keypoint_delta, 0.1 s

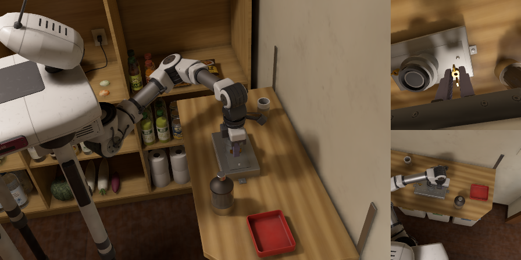R 59 908 946, 1 100 0, 14 0 -99, 14. Base. Camera 1007, -5 65 76, 100 8 0

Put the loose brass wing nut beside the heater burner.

R455495522502500486498500513 B500500500
